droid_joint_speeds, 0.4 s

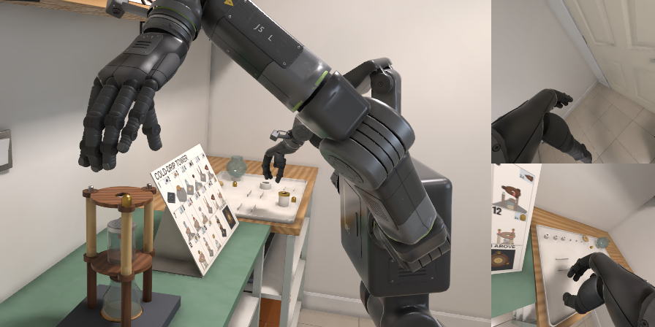R joints 121 127 -83 129 63 -95 48, 221 -587 162, 2 -3 -100, 57 -82 3, 30, tips 15 24 124, 24 69 126, 7 69 125, -10 40 66, -21 39 59. L joints 150 40 -110 51 74 -109 54, 517 480 468, 0 0 -100, -47 -88 0, 96, tips 15 12 123, 21 -106 124, 4 -106 125, -13 -107 122, -28 -104 102. Torso joints 203. Base. Camera 407 1069 597, -5 -97 -23, -100 4 6

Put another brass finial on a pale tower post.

[0.02, 0.16, -0.16, -0.55, -0.27, 0.27, -0.20, 0.69, 0.000, 0.000, 0.000, 0.000, 0.000, 0.000, 0.000, 0.000, 0.000, 0.000, 0.000, 0.000, 0.000, 0.000, 0.000, -0.01, 0.01, 0.00, 0.02, 0.00, 0.01, 0.02, 0.00, 0.000, 0.000, 0.000, 0.000, 0.000, 0.000, 0.000, 0.000, 0.000, 0.000, 0.000, 0.000, 0.000, 0.000, 0.000, 0.006, 0.000, 0.000, 0.000]
